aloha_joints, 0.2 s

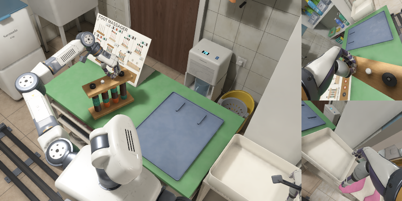R joints -32 69 75 117 86 -98 7, 354 -518 272, 0 0 -100, 100 0 0, 96, tips 15 -12 123, 21 106 124, 4 106 125, -13 107 122, -28 104 102. L joints 106 64 -97 76 126 -78 -62, 570 371 229, 4 1 -100, -29 96 0, 10, tips 15 -33 124, 23 -58 125, 6 -58 125, -10 -43 56, -22 -42 51. Torso joints 671. Base. Camera -203 -269 1186, 57 31 -76, 48 -88 0
[1.846, 1.110, -1.693, 1.328, 2.203, -1.366, -1.084, 0.10, 0.015, -0.033, 0.124, 0.023, -0.058, 0.125, 0.006, -0.058, 0.125, -0.010, -0.043, 0.056, -0.022, -0.042, 0.051, -0.553, 1.213, 1.308, 2.034, 1.495, -1.705, 0.117, 1.00, 0.015, -0.012, 0.123, 0.021, 0.106, 0.124, 0.004, 0.106, 0.125, -0.013, 0.107, 0.122, -0.028, 0.104, 0.102, 0.671, 0.000, 0.000, 0.000]

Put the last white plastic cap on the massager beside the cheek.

[1.832, 1.116, -1.693, 1.336, 2.201, -1.352, -1.092, 0.00, 0.017, -0.046, 0.120, 0.022, -0.052, 0.123, 0.006, -0.052, 0.122, -0.010, -0.043, 0.056, -0.021, -0.041, 0.051, -0.553, 1.213, 1.308, 2.034, 1.495, -1.705, 0.117, 1.00, 0.015, -0.012, 0.123, 0.021, 0.106, 0.124, 0.004, 0.106, 0.125, -0.013, 0.107, 0.122, -0.028, 0.104, 0.102, 0.671, 0.000, 0.000, 0.000]
